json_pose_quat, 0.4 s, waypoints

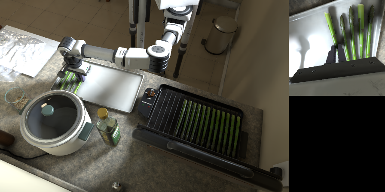R 396 -529 935, 0 -1 -100, -51 -86 1, 9. Base. Camera 1008 -377 1756, -47 14 -87, 24 97 3
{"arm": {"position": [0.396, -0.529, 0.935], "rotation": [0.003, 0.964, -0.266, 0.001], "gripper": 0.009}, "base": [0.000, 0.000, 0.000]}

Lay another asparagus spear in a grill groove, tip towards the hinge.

{"arm": {"position": [0.448, -0.467, 0.980], "rotation": [0.004, 0.994, -0.105, 0.003], "gripper": 0.007}}
